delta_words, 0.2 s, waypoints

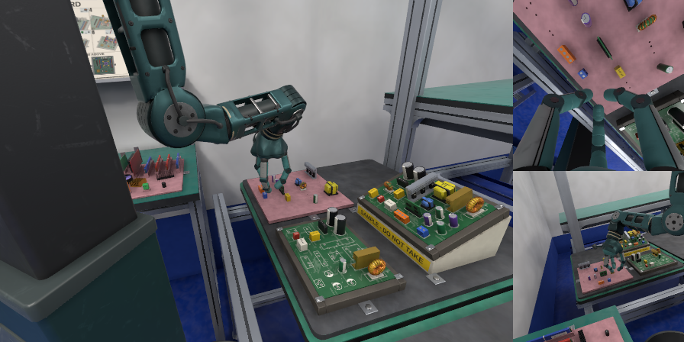R 21 313 615, -1 100 1, 62 1 -79, 21, tips 0 -19 153, 16 9 152, -16 9 153. Base. Camera 334, -3 40 92, 100 6 0

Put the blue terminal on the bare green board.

R left 17 down 20 away 31 ccw 5 open 1t500500500i500500500m500500500 B500500500
